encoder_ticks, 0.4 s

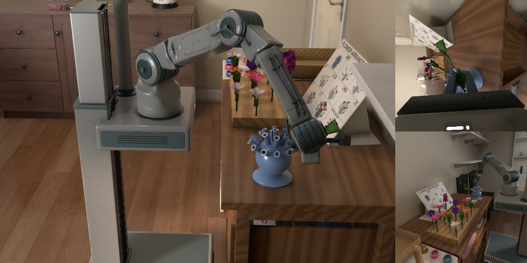R joints 39 56 -17 74 52 97 -68, 516 -297 189, 19 80 -57, 6 -59 -80, 20. Torso joints 530. Base. Camera 259 -1597 889, -4 89 -45, 100 4 0
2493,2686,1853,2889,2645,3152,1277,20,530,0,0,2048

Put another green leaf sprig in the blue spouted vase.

2491,2687,1853,2890,2641,3152,1277,53,529,0,0,2048
